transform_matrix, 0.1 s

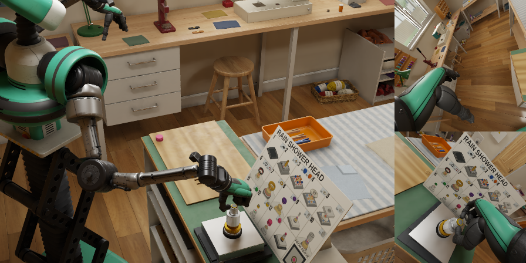R 124 -713 155, -1 -1 -100, 93 -37 -1, 12, tips 18 28 108, 18 64 108, 7 45 65, -10 42 59, -22 40 53. L 453 88 404, 0 0 -100, -100 0 0, 96, tips 15 12 123, 21 -106 124, 4 -106 125, -13 -107 122, -28 -104 102. Base. Camera -844 -1313 1189, 66 50 -56, 61 -80 0
right matrix: 0.374 0.927 -0.013 0.124 0.927 -0.374 -0.012 -0.713 -0.016 -0.007 -1.000 0.155; gripper: 0.012; thumb: 0.018 0.028 0.108; index: 0.018 0.064 0.108; middle: 0.007 0.045 0.065; ring: -0.010 0.042 0.059; little: -0.022 0.040 0.053
left matrix: -0.001 -1.000 -0.002 0.453 -1.000 0.000 0.002 0.088 -0.002 0.002 -1.000 0.404; gripper: 0.096; thumb: 0.015 0.012 0.123; index: 0.021 -0.106 0.124; middle: 0.004 -0.106 0.125; ring: -0.013 -0.107 0.122; little: -0.028 -0.104 0.102
base: 0.000 0.000 0.000

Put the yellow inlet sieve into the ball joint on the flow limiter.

right matrix: 0.374 0.927 -0.013 0.124 0.927 -0.374 -0.012 -0.713 -0.016 -0.007 -1.000 0.161; thumb: 0.018 0.028 0.107; index: 0.018 0.066 0.108; middle: 0.007 0.044 0.066; little: -0.021 0.041 0.053
